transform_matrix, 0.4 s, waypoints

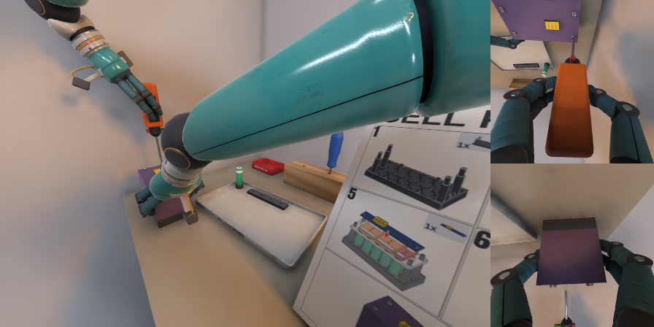R 369 379 54, 20 68 -71, -96 28 0, 74, tips 0 -48 145, 12 43 146, -12 43 147. L 434 512 246, 51 -17 -84, 30 95 -1, 35, tips 0 25 145, 12 -27 146, -12 -27 146. Base. Head 33 20. Camera 185 50 265, 79 51 -34, 54 -84 0
right matrix: -0.204 -0.959 0.199 0.369 -0.680 0.285 0.675 0.379 -0.704 0.003 -0.710 0.054; gripper: 0.074; thumb: 0.000 -0.048 0.145; index: 0.012 0.043 0.146; middle: -0.012 0.043 0.147
left matrix: -0.804 0.300 0.514 0.434 0.248 0.954 -0.168 0.512 -0.540 -0.007 -0.841 0.246; gripper: 0.035; thumb: 0.000 0.025 0.145; index: 0.012 -0.027 0.146; middle: -0.012 -0.027 0.146
base: 0.000 0.000 0.000
head: 0.576 0.347

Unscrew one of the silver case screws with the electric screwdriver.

right matrix: -0.203 -0.959 0.200 0.369 -0.681 0.285 0.675 0.379 -0.704 0.000 -0.710 0.054; gripper: 0.059; thumb: 0.000 -0.014 0.139; index: 0.012 0.013 0.141; middle: -0.012 0.014 0.141
left matrix: -0.810 0.298 0.506 0.432 0.248 0.955 -0.166 0.512 -0.532 -0.009 -0.847 0.247; gripper: 0.021; thumb: 0.000 -0.004 0.133; index: 0.012 0.000 0.137; middle: -0.012 -0.001 0.138
head: 0.574 0.347
